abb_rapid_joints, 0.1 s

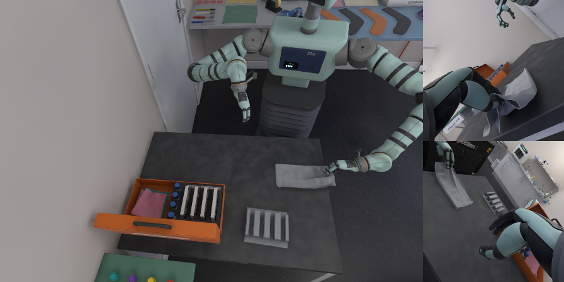R joints 49 61 -19 133 103 -111 74, 426 -184 222, 0 0 -100, 89 46 0, 36, tips 13 15 104, 18 64 105, 3 64 105. L joints 68 71 -95 90 18 43 33, 511 201 57, 24 -58 -78, -32 71 -62, 0, tips 13 -29 105, 17 -40 105, 3 -36 104. Torso joints 243. Base. Camera 1122 -37 1010, -54 -25 -80, -31 95 -8
T_ROB_R: MoveAbsJ [49.2,61.2,-18.6,133.3,103.1,-111.1,74.3], vmax, fine, tool0;
T_ROB_R: g_MoveTo 35.6;
T_ROB_R: Set_thumb [12.9,15.5,104.0];
T_ROB_R: Set_index [17.8,63.7,105.1];
T_ROB_R: Set_middle [3.2,63.6,104.9];
T_ROB_L: MoveAbsJ [67.7,71.4,-95.1,89.9,17.7,43.4,32.9], vmax, fine, tool0;
T_ROB_L: g_MoveTo 0.0;
T_ROB_L: Set_thumb [13.5,-29.1,104.9];
T_ROB_L: Set_index [17.3,-40.4,104.9];
T_ROB_L: Set_middle [2.8,-36.1,104.4];
Set_torso [243.2];
Set_base [0.0,0.0,0.0];

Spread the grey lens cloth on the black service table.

T_ROB_R: g_MoveTo 35.9;
T_ROB_R: Set_thumb [13.0,15.2,104.0];
T_ROB_R: Set_index [17.8,63.9,105.1];
T_ROB_R: Set_middle [3.1,62.9,104.6];
T_ROB_L: MoveAbsJ [72.3,74.3,-96.5,97.1,21.1,30.6,38.8], vmax, fine, tool0;
T_ROB_L: Set_thumb [14.9,-52.1,95.3];
T_ROB_L: Set_index [16.0,-25.8,98.1];
T_ROB_L: Set_middle [4.2,-30.4,100.9];
Set_base [-0.1,0.1,0.0];
